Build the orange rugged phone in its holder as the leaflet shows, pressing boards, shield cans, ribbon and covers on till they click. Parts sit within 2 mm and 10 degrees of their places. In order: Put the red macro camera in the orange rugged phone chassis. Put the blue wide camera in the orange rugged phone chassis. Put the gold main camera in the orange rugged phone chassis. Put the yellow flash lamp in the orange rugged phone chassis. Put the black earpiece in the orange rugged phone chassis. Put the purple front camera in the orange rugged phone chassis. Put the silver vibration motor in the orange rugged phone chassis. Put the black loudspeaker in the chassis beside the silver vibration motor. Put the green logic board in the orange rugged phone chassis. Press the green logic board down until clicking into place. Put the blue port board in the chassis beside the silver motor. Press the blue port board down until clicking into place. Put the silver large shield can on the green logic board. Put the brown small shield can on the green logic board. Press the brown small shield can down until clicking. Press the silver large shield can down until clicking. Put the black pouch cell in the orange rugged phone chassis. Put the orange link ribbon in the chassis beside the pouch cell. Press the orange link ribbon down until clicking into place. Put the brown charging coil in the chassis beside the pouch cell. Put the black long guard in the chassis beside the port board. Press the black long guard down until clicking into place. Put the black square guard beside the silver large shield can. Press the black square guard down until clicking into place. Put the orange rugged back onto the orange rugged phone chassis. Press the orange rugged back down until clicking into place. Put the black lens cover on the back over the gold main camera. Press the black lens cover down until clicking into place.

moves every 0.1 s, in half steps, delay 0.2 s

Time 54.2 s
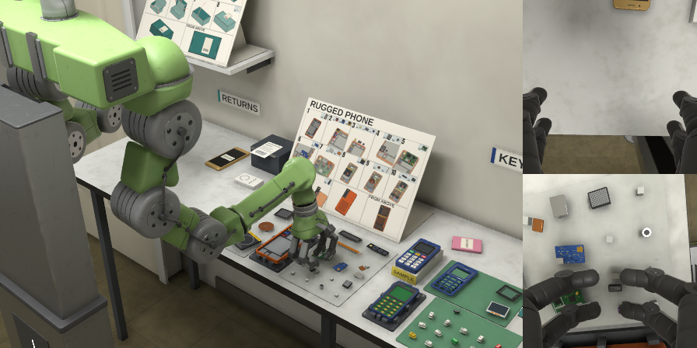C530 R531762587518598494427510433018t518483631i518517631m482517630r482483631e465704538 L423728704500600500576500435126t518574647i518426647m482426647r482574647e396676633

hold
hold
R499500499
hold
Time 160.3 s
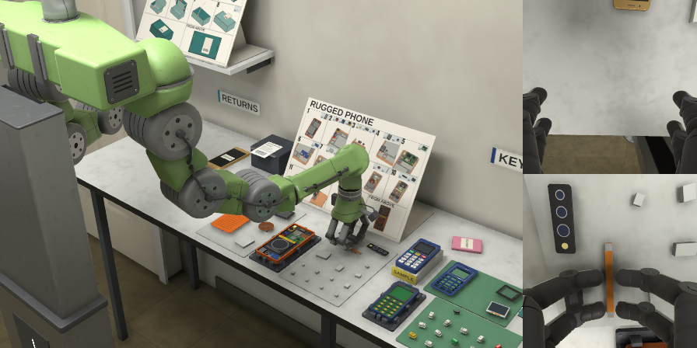C530 R552764610499600500432499426010t518487631i518513630m482513630r482487631e494694561 L423728704500600500576500435126t518574647i518426647m482426647r482574647e396677633

R500510500t500503500i500498500m500498500r500503500
Rt500505500i500496500m500495500r500505500
Rt500505500i500496500r500505500
Rt500504500i500495500m500495500r500505500
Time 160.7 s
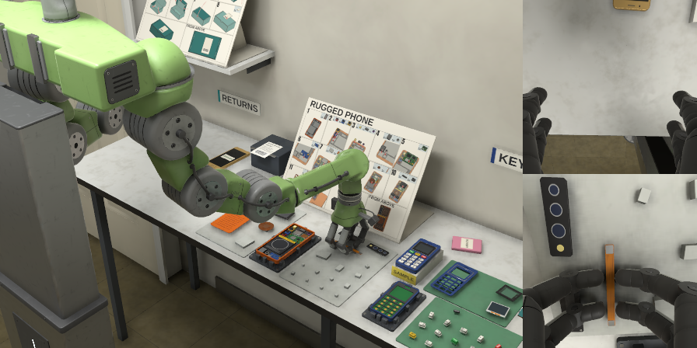C530 R552768611499600500432499426009t518488631i518513630m482513630r482488631e494695561 L423728704500600500576500435126t518574647i518426647m482426647r482574647e396677633

Rt500499500i500499500m500499500r500501500
Rt500501498i500496497m500496497r500504497
Rt500502497i500495496m500494496r500506496
R499500499
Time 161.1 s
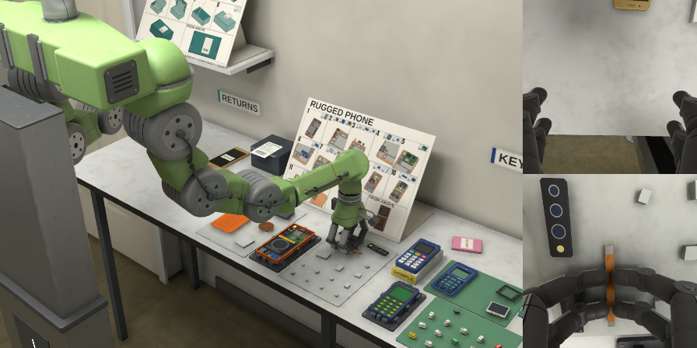C530 R552768610500600500432500426002t518492631i518510631m482510632r482492632e494695561 L423728704500600500576500435126t518574647i518426647m482426647r482574647e396677633

Ri500496498m500495497
Rr500505497
hold
R499498499
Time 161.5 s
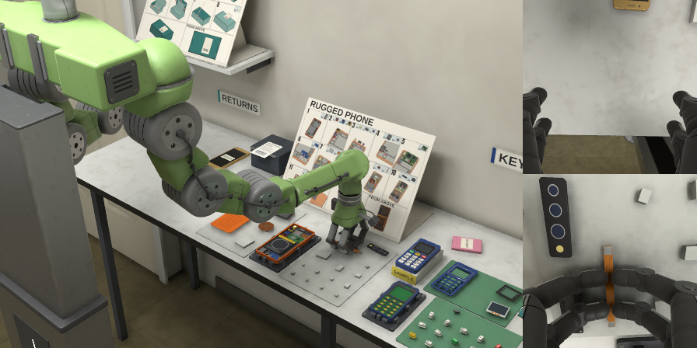C530 R552768610499600500432499426003t518491630i518509630m482509631r482491631e494695561 L423728704500600500576500435126t518574647i518426647m482426647r482574647e396677633

R499490499
R497480497500502500500
R490470496501512499500
R477466495501524499500
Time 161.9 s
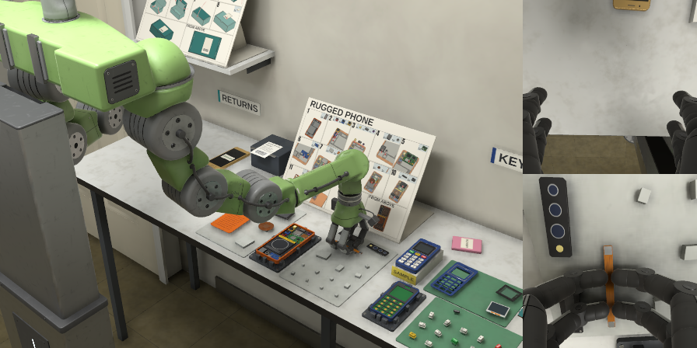C530 R552768611499600500432499426002t518491630i518509630m482509631r482491631e494695561 L423728704500600500576500435126t518574647i518426647m482426647r482574647e396677633

R460474493501542496500
R447486492501560496500
R439496489501572493500
R433498490501576493500
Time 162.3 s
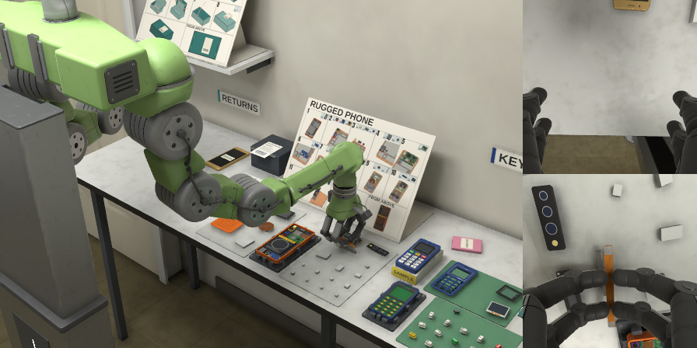C530 R548762610501600501421501439002t518491630i518509630m482509631r482491631e489697558 L424728704500600500576500435126t518574647i518426647m482426647r482574647e396677633

R432500488500578494500
R433502490497580494500
R433500490497580494500
R435500491497578494500
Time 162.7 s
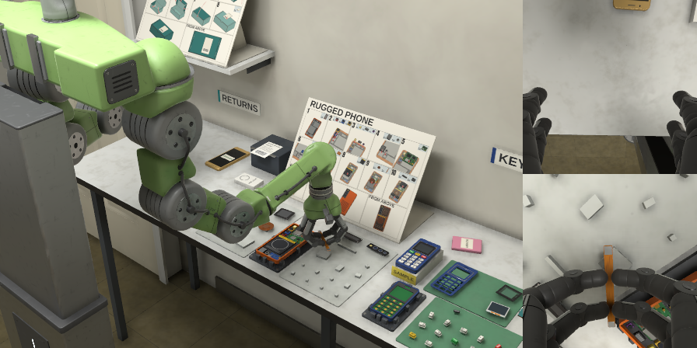C530 R535761608507600499401507487002t518491630i518509630m482509631r482491631e478703552 L423728704500600500576500435126t518574647i518426647m482426647r482574647e396677633

R437500491496574496500
R442500492494568497500
R456502492494552497500
R472504495497536497500
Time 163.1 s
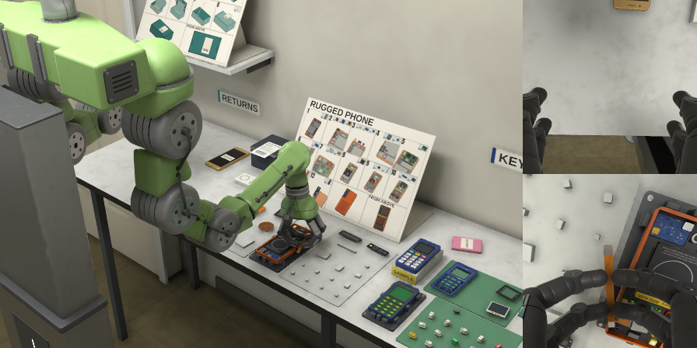C530 R522761606509599492410511541002t518491630i518509630m482509631r482491631e470706549 L423728704500600500576500435126t518574647i518426647m482426647r482574647e396677633

R484504496499520499500
hold
R500500497500500503500
hold
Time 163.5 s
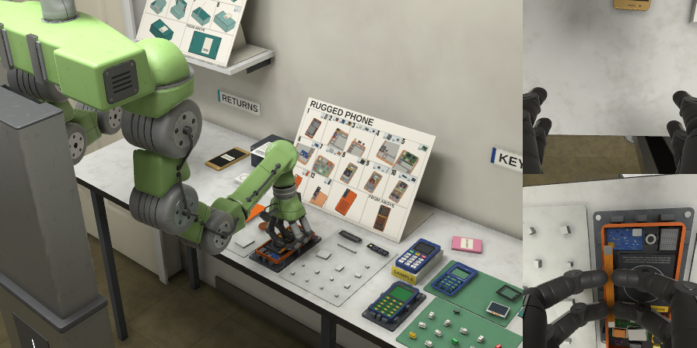C530 R515762605508599487425515565002t518491630i518509630m482509631r482491631e468707548 L423728704500600500576500435126t518574647i518426647m482426647r482574647e396677633

hold
hold
R499504499
R500508497
